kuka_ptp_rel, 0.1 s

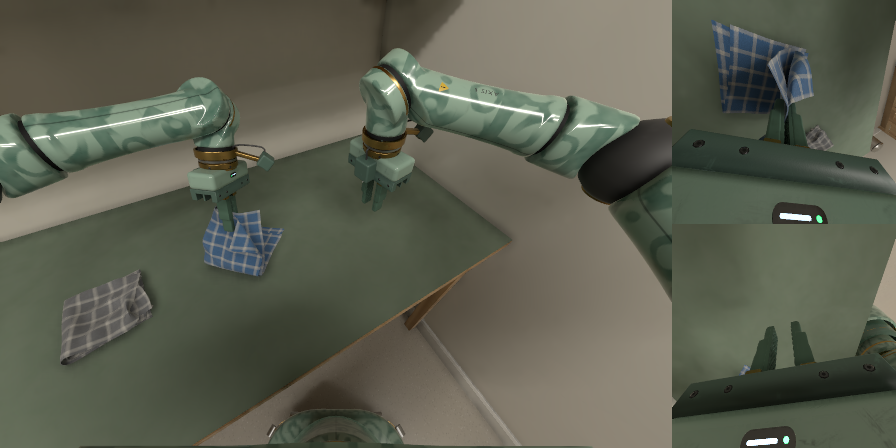R joints 104 22 -85 91 -128 117 81, 531 -75 925, -1 1 -100, -78 -63 0, 20. L joints 105 39 -94 90 152 -129 -1, 490 217 897, -36 5 -93, -92 16 37, 3. Torso joints 223. Base. Head 0 50. Camera 194 0 1252, 64 0 -77, 0 -100 0

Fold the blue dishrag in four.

L: PTP_REL {A1 -0.59, A2 -0.98, A3 -0.37, A4 -1.86, A5 0.29, A6 -0.41, A7 -0.62}
L: GRIP(1.0)
